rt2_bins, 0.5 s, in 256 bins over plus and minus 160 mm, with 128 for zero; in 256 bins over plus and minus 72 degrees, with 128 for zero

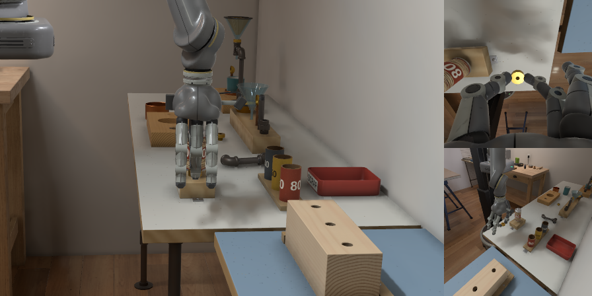R 431 -399 920, 0 1 -100, -23 -97 -1, 23, tips 0 -25 175, 30 95 176, 0 22 178, -30 95 176. Camera 56 -1859 1330, 28 93 -24, 96 -28 3

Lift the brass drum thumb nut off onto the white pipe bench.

0 128 126 83 128 128 57 240 128 128 128 128 128 128 128 127 127 128 128 128
